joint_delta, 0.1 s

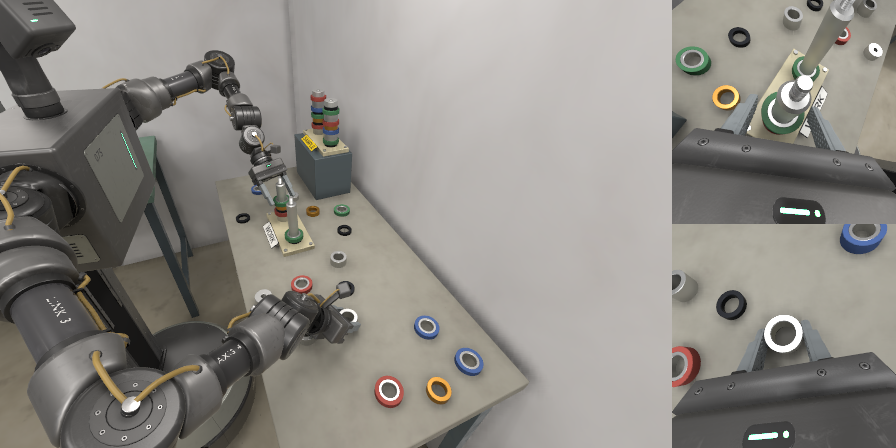R joints 75 59 -100 108 -24 -23 -87, 596 -297 17, 62 34 -71, 48 -88 0, 47. L joints 102 48 -125 127 -19 -15 -86, 490 143 99, 34 -62 -71, -88 -48 1, 71. Torso joints 697. Base. Camera 457 -729 667, 19 76 -62, 97 -23 1

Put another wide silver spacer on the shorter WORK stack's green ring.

R516501505520477490520491 L499523516514481504497500 T499
